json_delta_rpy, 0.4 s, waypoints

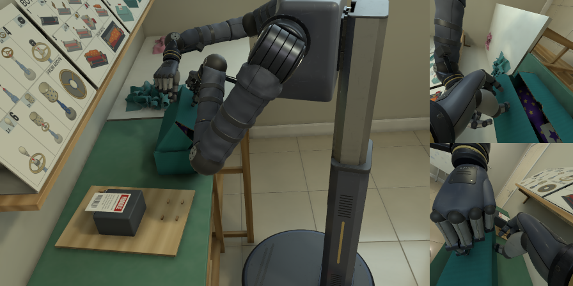R 489 -31 208, -13 39 -91, -9 91 41, 9, tips 14 30 124, 15 64 126, 6 44 74, -10 41 66, -21 39 59. L 426 -67 190, 51 15 -85, -31 95 -2, 16, tips 16 -25 124, 15 -69 126, 7 -44 75, -10 -40 67, -22 -39 60. Base. Camera -121 1063 881, 32 -75 -58, -94 -33 -9

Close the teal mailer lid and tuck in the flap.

{"right": {"position": {"x": -17.9, "y": -6.4, "z": -18.9}, "rotation": {"roll": 0.2, "pitch": -0.1, "yaw": -1.2}, "grip": 0.10, "thumb": {"thumb_x": 1.4, "thumb_y": -0.8, "thumb_z": 0.2}, "index": {"index_x": -0.2, "index_y": -0.2, "index_z": 0.0}, "middle": {"middle_x": 0.0, "middle_y": 0.1, "middle_z": -0.3}, "ring": {"ring_x": 0.0, "ring_y": 0.0, "ring_z": 0.1}, "little": {"little_x": 0.2, "little_y": 0.0, "little_z": 0.0}}, "left": {"position": {"x": -1.4, "y": -0.7, "z": -36.8}, "rotation": {"roll": -0.1, "pitch": -0.2, "yaw": -0.9}, "thumb": {"thumb_x": -0.5, "thumb_y": 0.3, "thumb_z": 0.1}, "index": {"index_x": 0.8, "index_y": 0.7, "index_z": 0.1}, "middle": {"middle_x": 0.0, "middle_y": -0.1, "middle_z": 0.2}, "ring": {"ring_x": 0.0, "ring_y": -0.1, "ring_z": 0.6}, "little": {"little_x": 0.2, "little_y": 0.0, "little_z": 0.0}}, "base": {"forward": 0.3, "left": 0.0, "turn_left": 0.0}}
